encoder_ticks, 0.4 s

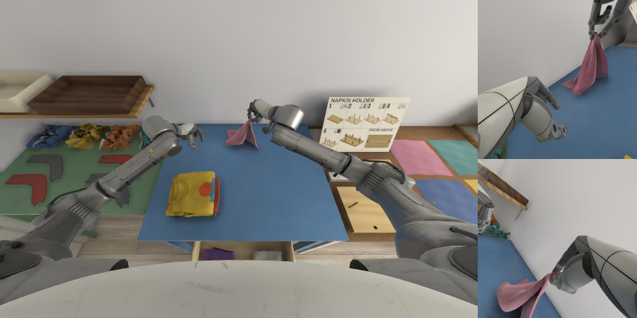R joints 40 37 -52 101 17 -36 42, 728 -55 1001, 39 29 -87, 72 50 48, 0, tips 17 42 133, 18 58 134, 7 48 68, -11 47 60. L joints 25 42 -35 114 35 -64 43, 627 186 931, 0 -24 -97, -97 24 -6, 22, tips 14 -24 134, 16 -77 135, 7 -47 80, -11 -44 71. Torso joints 812. Base. Head 0 54. Camera 129 1 1501, 58 0 -81, 0 -100 0
2508,2471,1461,3193,2247,1638,2521,0,17,42,133,18,58,134,7,48,68,-11,47,60,2330,2529,1644,3346,2443,1322,2540,22,14,-24,134,16,-77,135,7,-47,80,-11,-44,71,812,0,0,2048,2049,2663

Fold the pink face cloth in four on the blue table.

2513,2466,1485,3296,2204,1456,2588,0,18,55,128,20,44,129,7,48,68,-11,47,60,2295,2532,1668,3371,2445,1333,2568,19,14,-27,134,16,-74,135,7,-47,80,-11,-44,71,812,0,0,2048,2048,2663
